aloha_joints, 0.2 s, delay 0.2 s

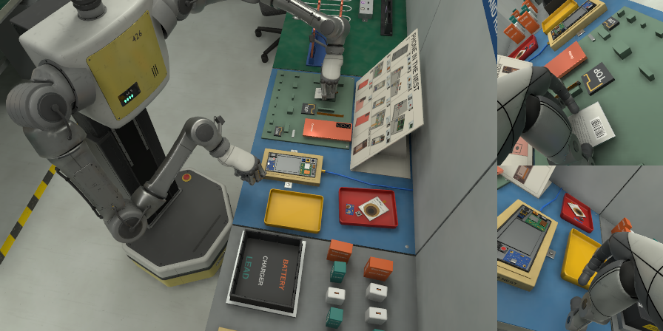R joints 20 12 -68 122 -17 -99 62, 441 42 875, 11 2 -99, 98 15 11, 9, tips 17 33 122, 18 69 123, 7 47 80, -11 43 71. L joints 1 70 -11 94 103 -66 -69, 462 535 829, 0 2 -100, -38 92 2, 30, tips 14 -19 124, 16 -82 125, 7 -47 74, -11 -45 66. Torso joints 778. Base. Camera 821 -462 1860, -34 45 -82, 84 53 -6
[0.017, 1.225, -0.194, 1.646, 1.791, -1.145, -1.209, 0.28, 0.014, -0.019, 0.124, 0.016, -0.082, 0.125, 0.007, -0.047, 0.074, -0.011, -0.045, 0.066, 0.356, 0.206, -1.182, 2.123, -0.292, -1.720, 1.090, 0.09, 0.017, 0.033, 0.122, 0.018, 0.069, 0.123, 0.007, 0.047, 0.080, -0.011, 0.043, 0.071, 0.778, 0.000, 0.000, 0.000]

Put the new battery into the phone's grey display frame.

[0.012, 1.240, -0.182, 1.663, 1.801, -1.150, -1.194, 0.14, 0.014, -0.028, 0.123, 0.017, -0.073, 0.123, 0.007, -0.047, 0.071, -0.011, -0.046, 0.063, 0.356, 0.206, -1.182, 2.123, -0.293, -1.720, 1.090, 0.09, 0.017, 0.033, 0.122, 0.018, 0.069, 0.123, 0.007, 0.048, 0.080, -0.011, 0.043, 0.071, 0.778, 0.000, 0.000, 0.000]
